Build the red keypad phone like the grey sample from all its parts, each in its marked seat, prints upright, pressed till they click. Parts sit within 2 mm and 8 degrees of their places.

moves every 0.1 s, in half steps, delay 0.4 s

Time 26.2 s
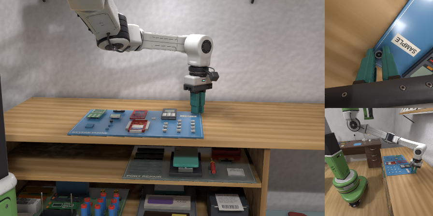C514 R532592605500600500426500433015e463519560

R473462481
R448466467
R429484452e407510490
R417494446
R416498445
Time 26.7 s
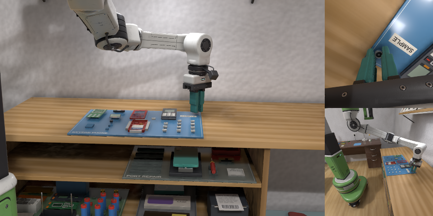C514 R529588603500600500426500433015e459519560

R417500444
R417502444e410514465
R417500444e411508460
R417500444e414508455
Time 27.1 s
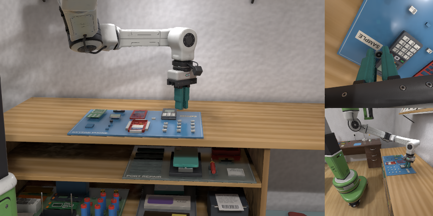C514 R511586591500600501426500433015e438522557

R416500445e417508449
R419504445e423508447
R433514454e439510451
R454524467e457510461
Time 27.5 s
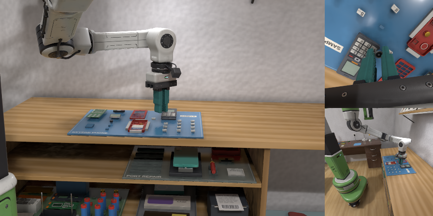C514 R496586581500600501426501433015e419525548

R475518483e479508478
hold
hold
hold
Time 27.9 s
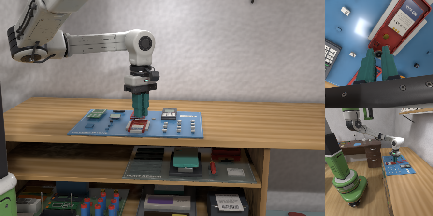C514 R482589571500600500426500433015e406527538

R500500500
hold
R499502499
R499502499500502500500
R499504499
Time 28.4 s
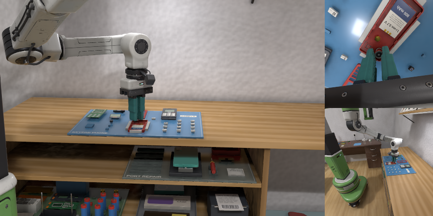C514 R480589571500600500426500433015e405527537

R500504500
hold
hold
hold
R500500500500500500506
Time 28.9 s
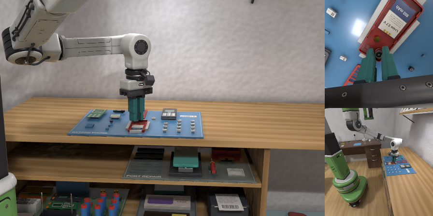C514 R480590570500600500425500434015e405528537

hold
hold
hold
hold
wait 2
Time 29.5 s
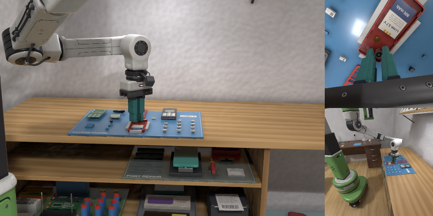C514 R480591571500600500425500434021e405528537

hold
R500494500500500500497
R497490500500502500496
R484482498500516500500
R469478500500532500500
R455482499500550500500
R445492498500560500500e455458482
R439496498500564500500
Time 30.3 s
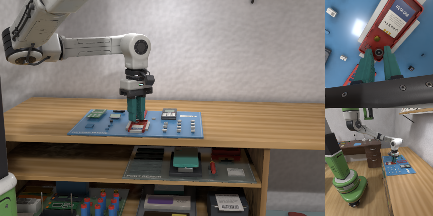C514 R480589570500600500424500435017e404526537

R441500499500564500500
R452508499499554501500
R466516499499538501500
R482522498500520500500
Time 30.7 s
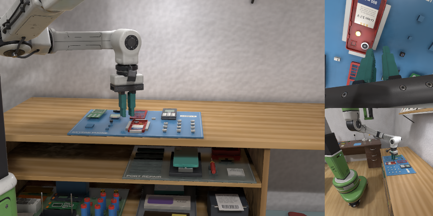C514 R470586570500600500405500468017e395518533

R494520500
R500512500
hold
R500500500500500500500
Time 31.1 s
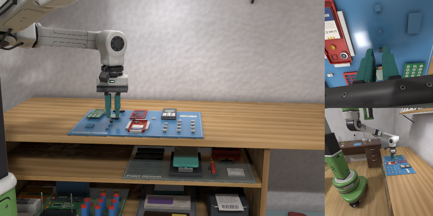C514 R461589570500600500400500502017e390515529

hold
hold
R500498500500500500497
hold
hold
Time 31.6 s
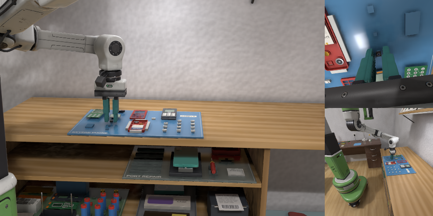C514 R460591570500600500400500503017e390516529

hold
R500500500500500500497
hold
R500500500500500500497
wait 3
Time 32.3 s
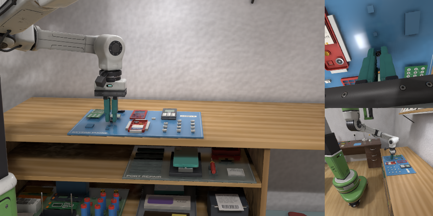C514 R460591570500600500400500503011e390516529

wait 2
R513484499
R528470500
R552474502500502500500e531492540
R573486504e547500552
R585496504500504500500e559508555
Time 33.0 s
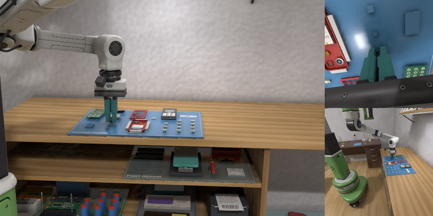C514 R460591570500600500400500503009e391516530

R583500503e562512549
R569512502500502500500
R548522501
R525518500
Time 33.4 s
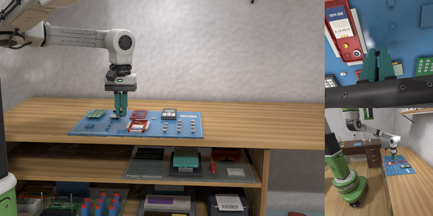C514 R473586571500600500400500504009e400516539

hold
R500500500
hold
hold
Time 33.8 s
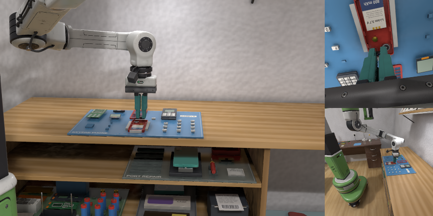C514 R485589571499600500400499506009e409519545

R500500500500502500500
R499502499
R499504499500502500500
R500504500
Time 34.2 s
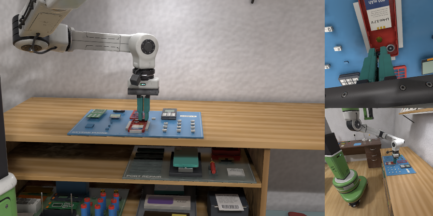C514 R486590571500600500400500506009e409519545

R500502500
hold
hold
hold
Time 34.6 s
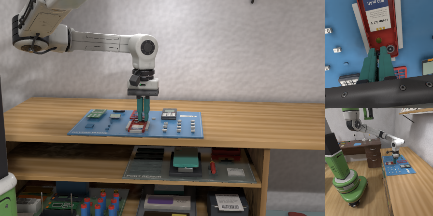C514 R486590571500600500400500507009e409520544

hold
R500498500
hold
R501500499
hold
hold
hold
R500500500500500500506
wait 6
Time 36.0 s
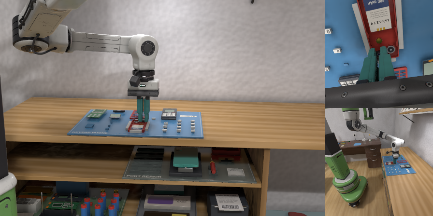C514 R486591571500600500400500507009e409520544

hold
R500494500500500500540
R496490501
R476482512
R451478528500502500500
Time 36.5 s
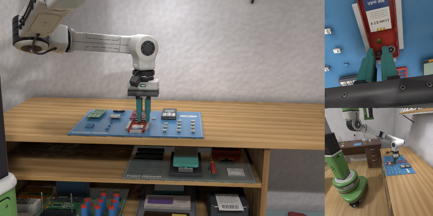C514 R486591571500600500400500507015e409520544

R429482541e458472480
R413490551500502500500e455476474
R406496555500502500500e457478472
R406500555500502500500e462484473
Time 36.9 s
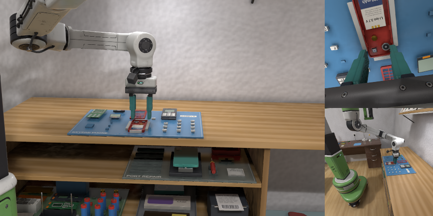C514 R479587575500600500400500508054e405517543

R406498555500504500500e469482477
R409500552e475486480
R426510544500502500500e483494486
R446520533
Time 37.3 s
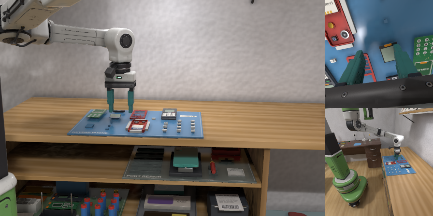C514 R462586585500600500400500509055e396513537

R470522518
R490520504
R500512500
hold
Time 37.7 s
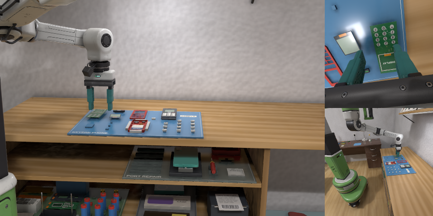C514 R446588595500600499401500511055e393512534

hold
R501500499
hold
hold
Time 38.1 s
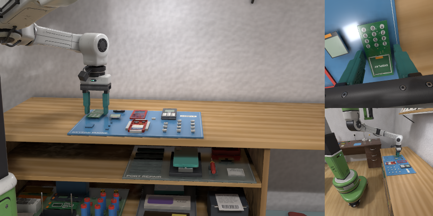C514 R445591595500600500401500511055e393513534

R500500500500500500497
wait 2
R500500500
R500500500500500500497
hold
R500500500500500500497
hold
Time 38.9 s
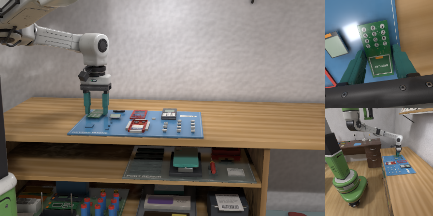C514 R445591595500600500401500511052e393513534

R500500500500500500497
hold
hold
R499492499
